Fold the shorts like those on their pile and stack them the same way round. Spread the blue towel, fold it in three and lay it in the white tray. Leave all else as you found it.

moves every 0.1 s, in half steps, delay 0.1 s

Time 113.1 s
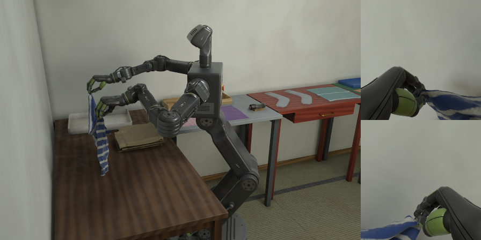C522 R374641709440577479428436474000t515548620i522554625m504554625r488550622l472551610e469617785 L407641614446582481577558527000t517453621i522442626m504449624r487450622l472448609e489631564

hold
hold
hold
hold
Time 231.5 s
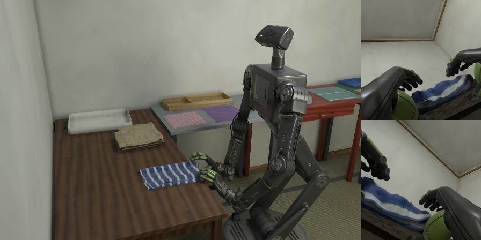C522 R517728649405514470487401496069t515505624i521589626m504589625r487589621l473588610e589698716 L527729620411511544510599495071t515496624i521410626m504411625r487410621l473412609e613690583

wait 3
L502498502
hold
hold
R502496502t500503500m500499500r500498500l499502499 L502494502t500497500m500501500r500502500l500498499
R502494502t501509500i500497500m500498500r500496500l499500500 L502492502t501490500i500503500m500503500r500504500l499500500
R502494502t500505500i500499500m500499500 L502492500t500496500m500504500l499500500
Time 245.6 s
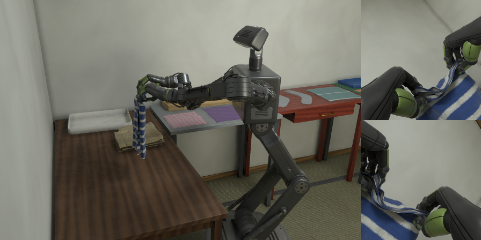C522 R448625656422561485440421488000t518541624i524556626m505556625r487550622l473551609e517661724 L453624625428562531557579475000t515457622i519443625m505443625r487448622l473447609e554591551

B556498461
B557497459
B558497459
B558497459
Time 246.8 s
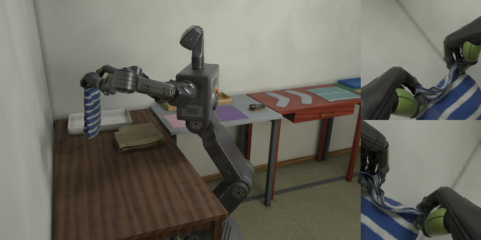C522 R382625716422561513439421510000t518541624i524556626m505556626r487550622l473551609e470661757 L377624686443562554545579458000t515457622i519443625m505443625r487448622l473447609e447590581

B533499476
Rr500499500 B528499480
B523499484
B518499488
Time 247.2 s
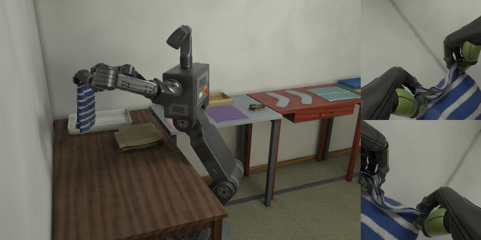C522 R372625730423561518440421514000t518541624i524556626m505556626r487549622l473551609e462661766 L365624701446562557542579454000t515457622i519443625m505443625r487448622l473447609e426590592

B512500492
B505500496
hold
hold
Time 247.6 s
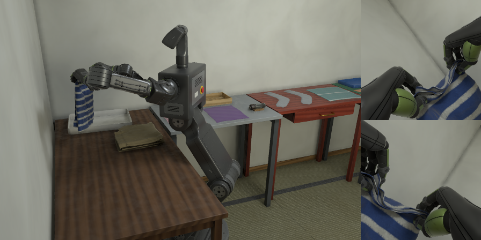C522 R369625735424562520440421515000t518541624i524556626m505556626r487549622l473551609e459661769 L361624705448562559541578454000t515457622i519443625m505443625r487448622l473447609e418590596

hold
hold
hold
hold
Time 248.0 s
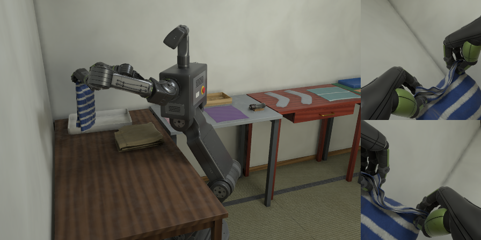C522 R370625735423561520441421515000t518541624i524556626m505556626r487549622l473551609e460661769 L362624705448562559541579454000t515457622i519443625m505443625r487448622l473447609e418591596

hold
hold
hold
hold
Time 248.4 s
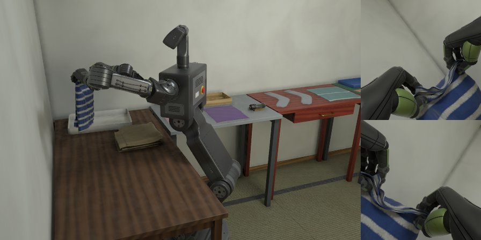C522 R369625735424561520441421515000t518541624i524556626m505556626r487549622l473551609e460661769 L362624705448562559541579454000t515457622i519443625m505443625r487448622l473447609e418591596

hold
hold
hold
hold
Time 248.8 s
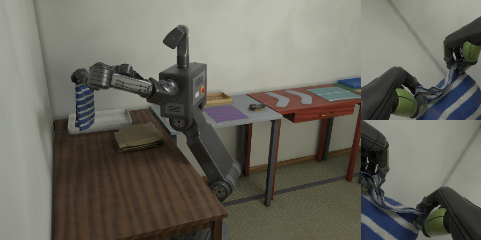C522 R369625735424561520440421515000t518541624i524556626m505556626r487549622l473551609e460661769 L361624705448562559541579454000t515457622i519443625m505443625r487448622l473447609e418591596

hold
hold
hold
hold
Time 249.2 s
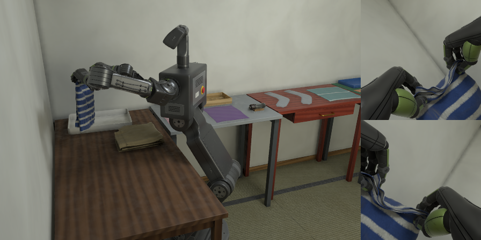C522 R369625735424561520441421515000t518541624i524556626m505556626r487549622l473551609e460661769 L362624705448562559541579454000t515457622i519443625m505443625r487448622l473447609e418591596

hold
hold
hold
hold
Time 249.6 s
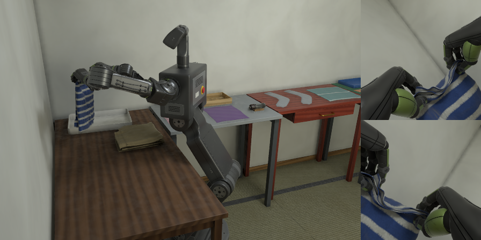C522 R369625735424561520441421515000t518541624i524556626m505556626r487549622l473551609e460661769 L361624705448562559541579454000t515457622i519443625m505443625r487448622l473447609e418591596

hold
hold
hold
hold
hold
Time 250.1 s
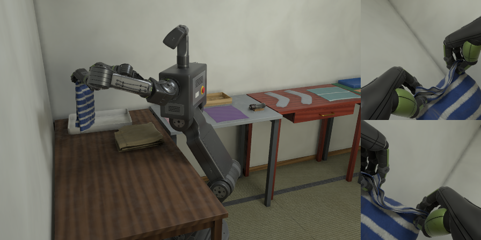C522 R369625735424561520441421515000t518541624i524556626m505556626r487549622l473551609e460661769 L362624705448562559541579454000t515457622i519443625m505443625r487448622l473447609e418591596

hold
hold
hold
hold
R499498506 L501498506504500499500
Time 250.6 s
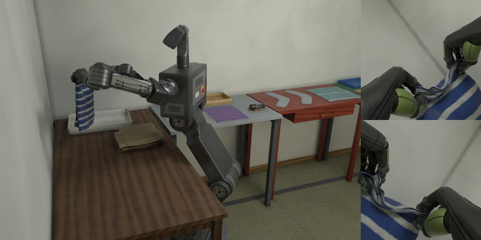C522 R369625735424561520441421515000t518541624i524556626m505556626r487549622l473551609e460661769 L362624705448562559541579454000t515457622i519443625m505443625r487448622l473447609e418591596

R494498511502498500500 L498498510509502497500
R488498520504498501500 L493500517509502495500
R483498528504498501500 L490500525509502495500
R478500535504498499500 L488500534511502496500
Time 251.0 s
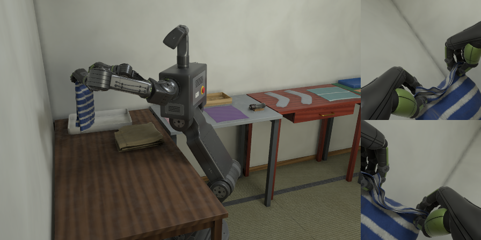C522 R367625737423561520441421513000t518541624i524556626m505556626r487549622l473551609e460660771 L360624707449560562542580457000t515457622i519443625m505443625r487448622l473447609e416593597

R475500540 L485500538511500496500
R469500547502498500500 L482500544511500496500
R467500551504498501500 L482500548509502495500
R464500553504498501500 L481500550509502495500
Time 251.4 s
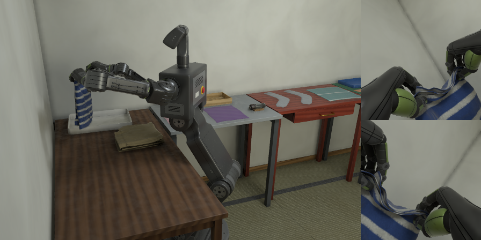C522 R361625745423561520440421511000t518541624i524556626m505556626r487549622l473551609e461658775 L356624715452557567545581463000t515457622i519443625m505443625r487448622l473447609e411596604

R464498555504498501500e502478523 L479500551511500496500
R464500555e501476520 L479502553511500496500
R464500555502498500500 L481502553511502498500
R466500553504498501500 L481500552511502498500
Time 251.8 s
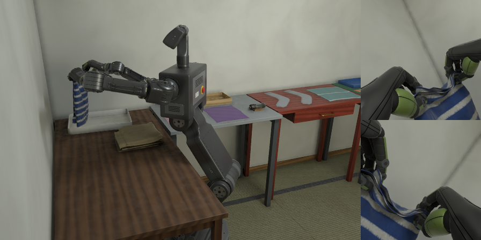C522 R352626757423561521439421508000t518541624i524556626m505556626r487549622l473551609e461654779 L351625726455554571548582469000t515457622i519443625m505443625r487448622l473447609e406600615

R469500551 L482502548509500495500
R473500548504500501500 L484500544509500495500
R476500545504498501500 L487502542511500496500
R479500539 L489502541509500495500
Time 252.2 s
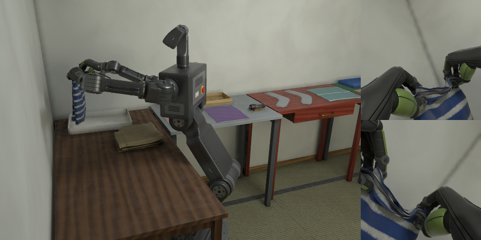C522 R344627768423560522439421505000t518541624i524556626m505556626r487549622l473551609e461650781 L346626737457550575550583474000t515457622i519443625m505443625r487448622l473447609e403605625

R481504539502498500500 L489502539507498497500
R481504539 L489502541505498497500
R481506541502500500500 L489506543505498495500
R481506541504500499500 L489506543505496495500
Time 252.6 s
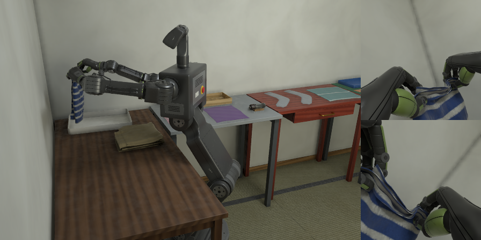C522 R339628777423560522439421503000t518541624i524556626m505556626r487549622l473551609e460647783 L343627746458547578553582478000t515457622i519443625m505443625r487448622l473447609e401609634

R481506541 L489508543505496497500
R481508541 L491508543505498497500
R481508539502498500500 L491510541505498497500
R484508536 L489508539505496497500
